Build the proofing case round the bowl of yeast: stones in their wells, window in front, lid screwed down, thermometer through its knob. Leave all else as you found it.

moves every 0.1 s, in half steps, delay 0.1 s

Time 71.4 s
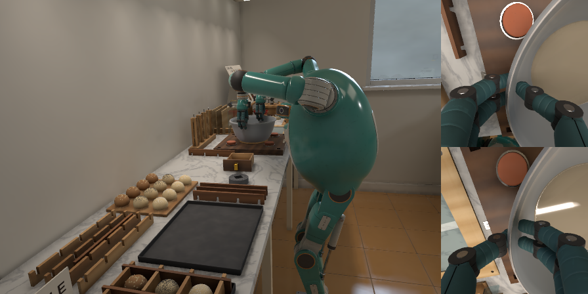C514 R554581725499600500455499411000t500494644i512512646m488511646e627507738 L526580672500600500546500589000t500509645i512494646m488494645e519517597

hold
Li500509496m500510495
hold
hold
hold
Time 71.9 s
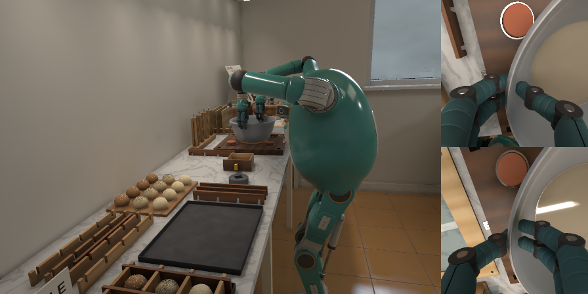C514 R554581725499600500455499411000t500494644i512512646m488511646e627507738 L525580672500600500546500589000t500509645i512494646m488494645e519517597

hold
hold
Rt500510495i500490496m500491497 Lt500487494
R501502502t500505498i500495499m500496499 L500500500t500494497i500504498m500505498
Rt500499500i500501500m500501500 Lt500501500i500499500m500499500
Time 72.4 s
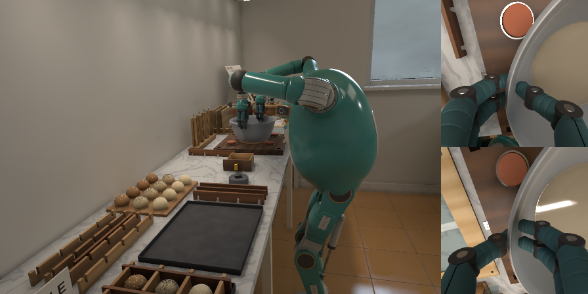C514 R554581725499600500455499411000t500494644i512512646m488511646e627507738 L526580672500600500546500589000t500509645i512494646m488494645e519517597

Rt500498500i500502500m500501500 Lt500502500i500498500m500498500
Rt500497500i500503500m500503500 Lt500503500i500497500m500497500
Rt500496500i500503500m500503500 Lt500503500i500496500m500497500
Rt500488501i500509500m500509500 Lt500509500i500491500m500491500
Rt500484501i500514500m500515500 Lt500513500i500485500m500485500
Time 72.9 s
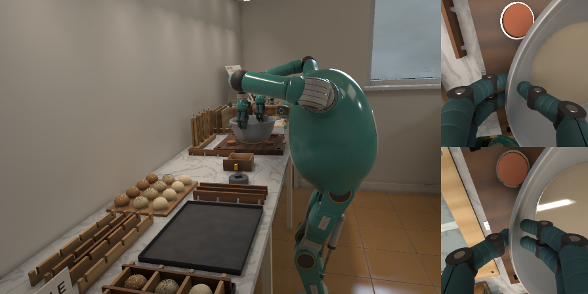C514 R554581725499600500455499411007t500491644i512515646m488515646e627507738 L525580672500600500546500589005t500513645i512490646m488491646e519517597

Ri500511500m500510500 Lm500486501
Rt500492500i500504500m500504500 Lt500507500i500491501
Rt500496500i500499500
hold
hold
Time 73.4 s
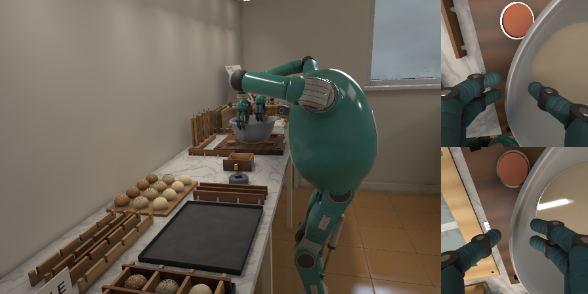C514 R554581725499600500455499411034t500475645i512526646m488526647e627507738 L525580672500600500546500589033t500526645i512476647m488476647e519517597

R500488500 L500490500
R499472498 L500472500
R500450500 L499446498
R500432500 L497424499
R487436518 L480424480
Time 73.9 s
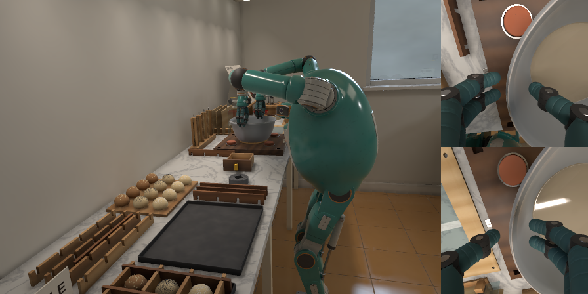C514 R554575725499600500455499411034t500474645i512525646m488525646e628506737 L526574672500600500546500589033t500526645i512475647m488476647e520514597

R467458544 L458440452
R452484565 L439458433
R445502574 L431470425
R444514579 L433476425
R446520578 L438480427
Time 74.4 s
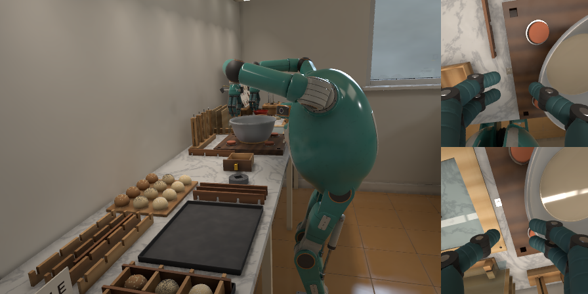C514 R545566737499600500455499411034t500474645i512525646m488525646e621509740 L514559659500600501546499589033t500526645i512475647m488476647e513506584

R450528572 L450490440
R454536566 L463502458
R467540549 L479504478
R482538526 L493502492
R495526508
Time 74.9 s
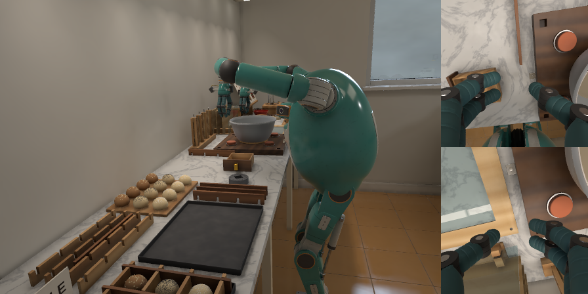C514 R532574755499600499455499411034t500474645i512525646m488525646e607518742 L502557646500600501546499589033t500526645i512475647m488475647e508506571

hold
R500502500
hold
hold
B500499498
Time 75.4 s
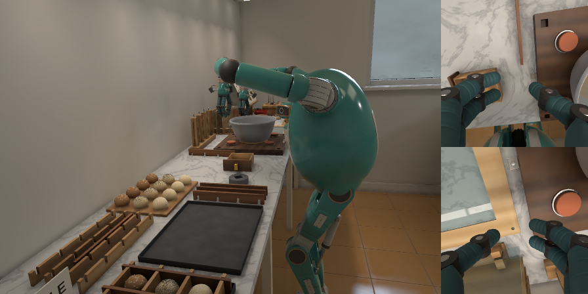C514 R531577756499600500455500411034t500474645i512525646m488525646e606520742 L502557645500600500546500589033t500526645i512475647m488475647e508506571

B501496493
B502491485
B503486477
B504482470
B504478463
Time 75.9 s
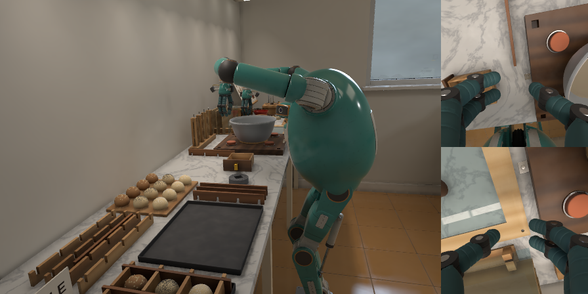C514 R538577762499600501451500413034t500474645i512525646m488525646e612520745 L504557653500600500549500587033t500526645i512475647m488475647e507506578

B505474457
B505471452
B506469447
B506466443
B506464440
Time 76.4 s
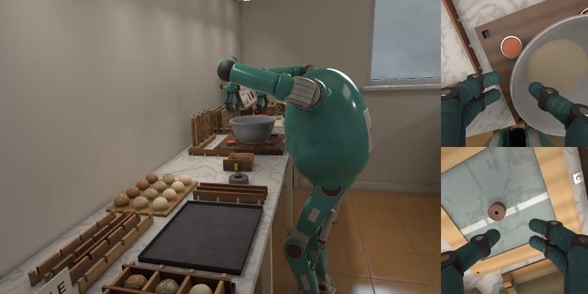C514 R567577786499600501438500422034t500474645i512525646m488525646e637520757 L515557684500600500563500578033t500526645i512475647m488475647e506506609

B506462437
B506462436
B506462436
B506462436
B507462437
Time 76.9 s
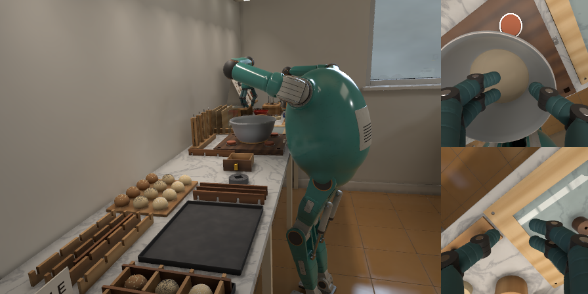C514 R614577810499600501421500439034t500474645i512525646m488525646e676520765 L540557723500600500579500561033t500526645i512475647m488475647e514506652

B507464439
B506466443
B505468447
B505471452
R499498498 B505475457
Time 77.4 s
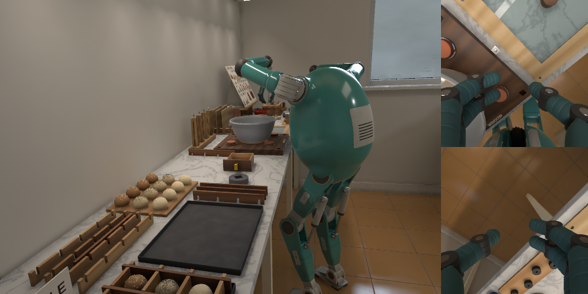C514 R663578823499600501409499458034t500474645i512525646m488525646e713520765 L571557753500600500591500542033t500526645i512475647m488475647e530506691

B504479464
B503483470
B503486477
B502491485
B501495492
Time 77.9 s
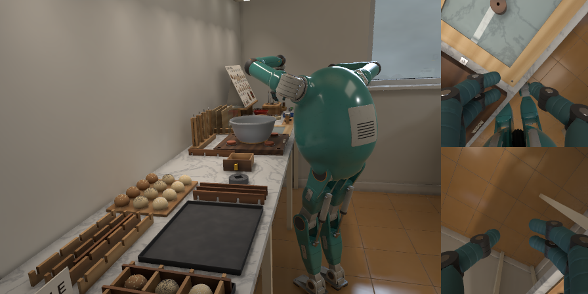C514 R692577824499600501405499470034t500474645i512525646m488525646e734520761 L592557767500600500596500530033t500526645i512475647m488476647e543506711

hold
hold
hold
hold
L498500501500498500500t500501500i500499500m500499500
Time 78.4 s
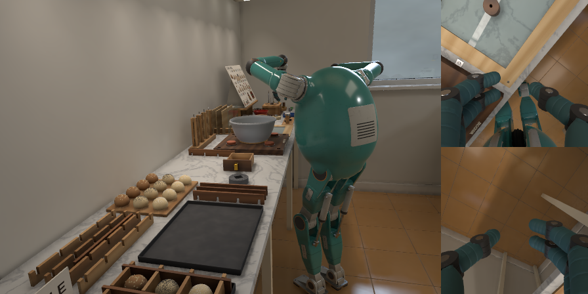C514 R695577824499600501404500471034t500474645i512525646m488525646e736520760 L594557769500600500596500528033t500526645i512475647m488475647e545506713

L483498494500490500500t500509500i500491500m500490500
L463496486500480500500
L436494477500464500500
L414492470500450500500m500497500
L397490466500442500500
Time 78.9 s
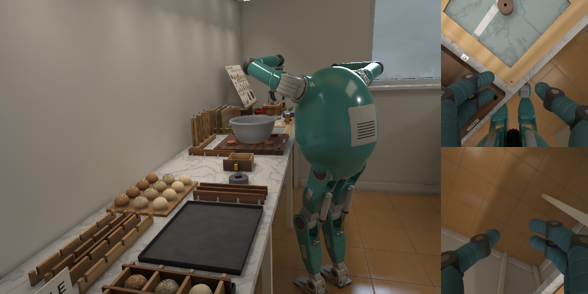C514 R695577824499600501404500471034t500474645i512525646m488525646e736520760 L587556766500600500590500543050t500534645i512467647m488467647e538505709

L388490463500436500500
L383490461498434501500
L383490461498434501500
L385488460498434501500
L385488460500434500500e454490428
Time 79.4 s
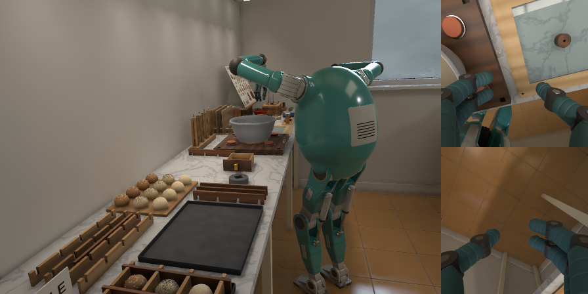C514 R695577824499600501404500471034t500474645i512525646m488525646e736520760 L557553756500600500551499586051t500535645i512466647m488466647e519503691

L385490460500434500500e461490429
L385490460498434501500e466494434
L383490461498432501500e473498440
L383490463501432502500
L383490461501434502500
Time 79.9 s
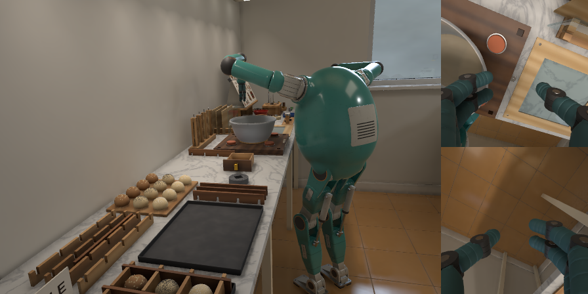C514 R695577824499600501404500471034t500474645i512525646m488525646e736520760 L526551745501600500491500600051t500535645i512466647m488466647e509502672

L385496460498434501500
L385494462498432501500
L383494463499430503500
L385498462499432503500
L390500462501434502500
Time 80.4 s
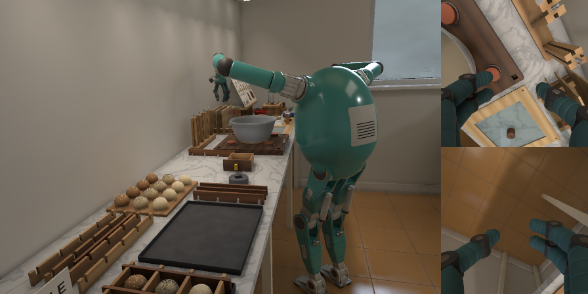C514 R695577824499600501404500471034t500474645i512525646m488525646e736520760 L494549734501600500433501574051t500535645i512466647m488466647e505503661

L402506466501440502500
L419510471501446502500
L446516482499460503500
L471520492499474503500e499502503
L489514498500488500500e501498502
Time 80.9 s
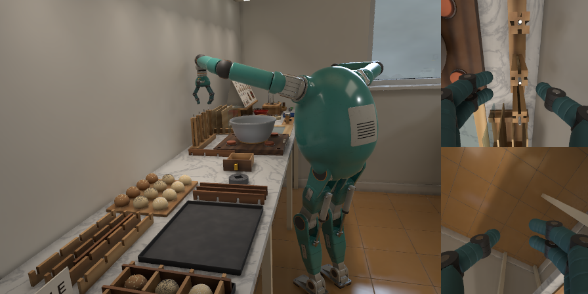C514 R695577824499600501404500471034t500474645i512525646m488525646e736520760 L470551726500600500405500531051t500535645i512466647m488466647e504505660

hold
hold
hold
hold
L500500500
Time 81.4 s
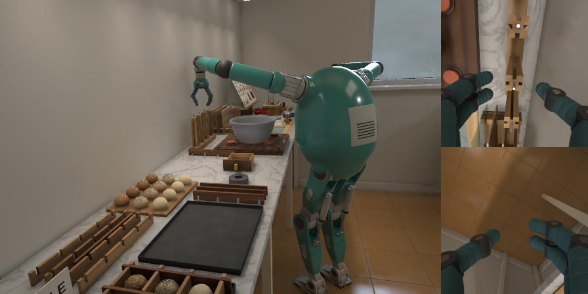C514 R695577824499600501404500471034t500474645i512525646m488525646e736520760 L469552726500600500403500526051t500535645i512466647m488466647e504505661

L502508506t500498500i500502500m500502500
L506522517t500492499i500507499m500507499
L509538524502502499500t500495500i500505500m500505500
L506550521i500503500
L502556512t500488497i500510498m500510498
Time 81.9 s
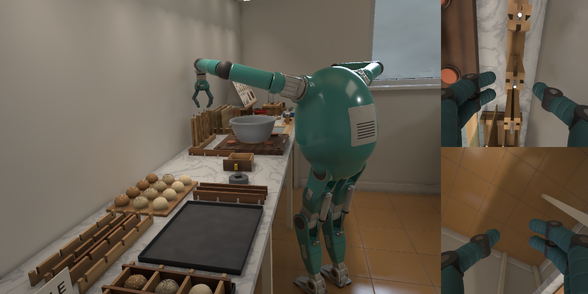C514 R695577824499600501404500471034t500474645i512525646m488525646e736520760 L470557729500600500403500526042t500530645i512471646m488471646e504507662

L501556504t500496499i500504499m500503499
L502550499t500502501i500499500m500499500
L501544497
L500530500m500497501
L500514500
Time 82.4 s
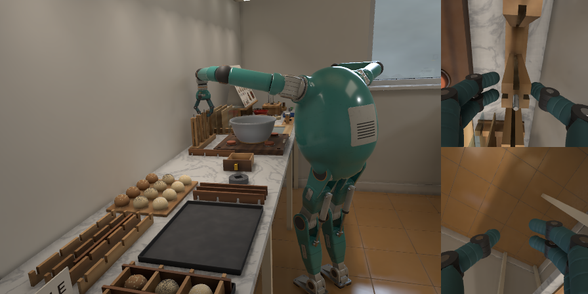C514 R695577824499600501404500471034t500474645i512525646m488525646e736520760 L471571730501600501404500526037t500528645i512474646m488473646e502512662

hold
hold
Lt500495500i500504500m500505500
hold
Lt500495500i500504500
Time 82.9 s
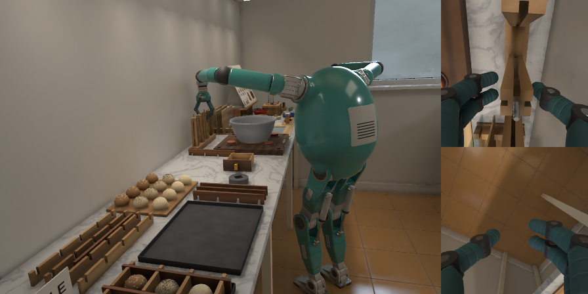C514 R695577824499600501404500471034t500474645i512525646m488525646e736520760 L471573730501600501404500526036t500527646i512474646m488474646e502513662

Lt500495500i500504500m500505500
Lt500495500i500504500m500505500
Lt500495500i500504500
Lt500499499i500500501m500501500
Lt500487495i500508497m500509497
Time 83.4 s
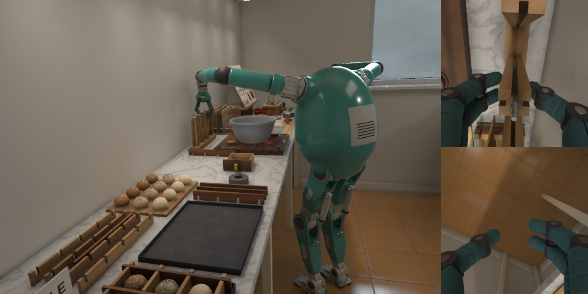C514 R695577824499600501404500471034t500474645i512525646m488525646e736520760 L471573730501600501404500526027t500522646i512478647m488478647e502513662

Lt500475488i500518493m500518493
Lt500468483i500525489m500525489
Li500524490
Lt500470485m500525490
Li500524490
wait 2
L500480500
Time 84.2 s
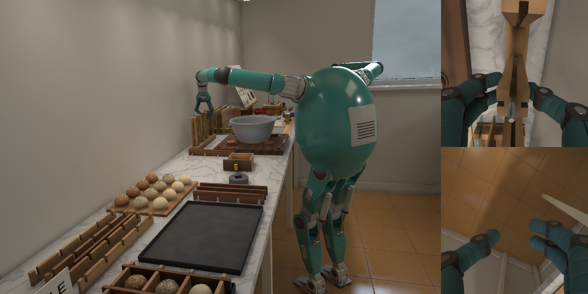C514 R695577824499600501404500471034t500474645i512525646m488525646e736520760 L471573730501600501404500526023t500519644i512479646m488479646e502513662

L501456502500502500500
L506434504500504500500
L522426509500508500500
L562444524500522500500
L600470537500536500500
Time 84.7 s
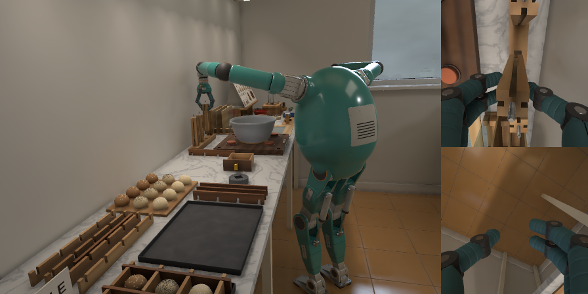C514 R695577824499600501404500471034t500474645i512525646m488525646e736520760 L474559732501600501405500531023t500519644i512479646m488479646e504508663

L618488546500544500500
L620494547500546500500e511484524
L621500544500546500500e514486531
L621500538499546498500e515490535
L625498530499546498500
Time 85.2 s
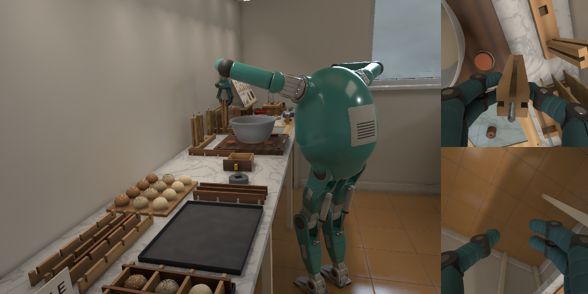C514 R695577824499600501404500471034t500474645i512525646m488525646e736520760 L506556744500600501426500567023t500519644i512479646m488479646e506504667

L627502519499546498500
L629500507500548500500
L626498495500548500500
L624500483499548498500
L624500473499548498500
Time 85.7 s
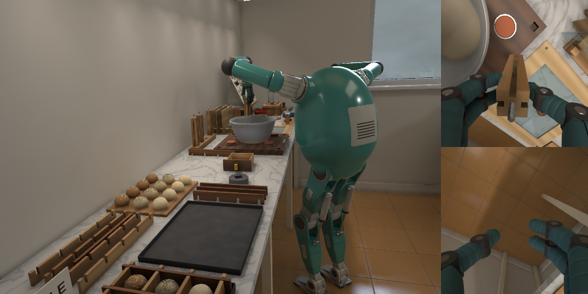C514 R695577824499600501404500471034t500474645i512525646m488525646e736520760 L540556746500600500462500592023t500519644i512479646m488479646e510502676

L622500461499546498500e519484523
L619500453499546498500
L615502448500546500500
L613508449500544500500
L604516452499540498500
